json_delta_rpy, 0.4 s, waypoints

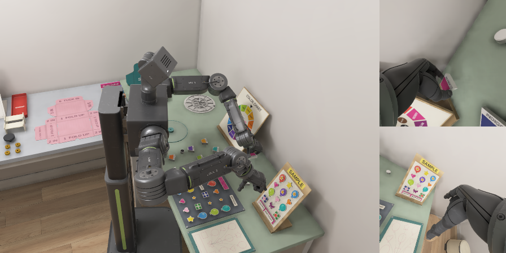R 440 -381 303, 0 0 -100, 100 0 0, 60, tips 13 -11 103, 13 88 104, 5 36 62, -9 33 56, -18 33 50. L 581 57 52, -6 30 -95, -98 -22 0, 17, tips 13 -18 104, 13 -59 105, 5 -37 55, -8 -33 50, -18 -33 46. Base. Camera 98 -1173 1265, 9 77 -64, 100 -8 5

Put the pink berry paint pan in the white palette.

{"right": {"position": {"x": -0.1, "y": 0.3, "z": 0.1}, "rotation": {"roll": -0.1, "pitch": -0.1, "yaw": 0.0}, "thumb": {"thumb_x": -0.2, "thumb_y": 0.3, "thumb_z": 0.1}, "index": {"index_x": 0.8, "index_y": 1.4, "index_z": -0.1}, "middle": {"middle_x": 0.6, "middle_y": -0.4, "middle_z": 0.7}, "ring": {"ring_x": -0.1, "ring_y": -0.2, "ring_z": 0.9}, "little": {"little_x": 0.2, "little_y": 0.1, "little_z": 0.0}}, "left": {"position": {"x": -8.4, "y": 17.7, "z": 115.5}, "rotation": {"roll": 0.0, "pitch": 0.2, "yaw": -13.9}, "grip": 0.03, "thumb": {"thumb_x": 1.0, "thumb_y": -12.5, "thumb_z": -2.5}, "index": {"index_x": 1.5, "index_y": 11.5, "index_z": -2.5}, "middle": {"middle_x": 0.0, "middle_y": -1.0, "middle_z": -2.4}, "ring": {"ring_x": 0.0, "ring_y": -1.0, "ring_z": -2.3}, "little": {"little_x": 0.0, "little_y": -0.5, "little_z": -1.8}}, "base": {"forward": 0.1, "left": -0.5, "turn_left": 0.0}}
